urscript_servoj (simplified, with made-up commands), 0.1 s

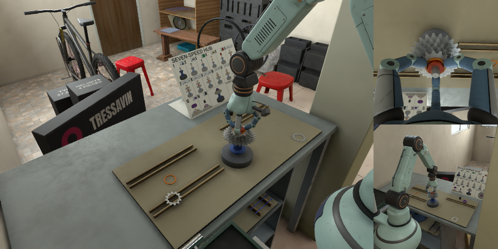R joints 0 25 117 1 34 -62, 432 4 961, 0 1 -100, 48 88 1, 37, tips 0 -27 132, 23 13 132, -22 13 132. Torso joints 319. Base. Camera -4 570 1490, 65 -50 -58, -63 -77 -4
servoj([-0.0065, 0.4288, 2.0420, 0.0097, 0.5948, -1.0759])
rq_move(189)
set_thumb([0.000, -0.027, 0.132])
set_index([0.023, 0.013, 0.132])
set_middle([-0.022, 0.013, 0.132])
set_torso([0.319])
set_base([0.000, 0.000, 0.0000])

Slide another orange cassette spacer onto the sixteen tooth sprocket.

rq_move(173)
set_thumb([0.000, -0.031, 0.132])
set_index([0.026, 0.015, 0.132])
set_middle([-0.026, 0.015, 0.132])
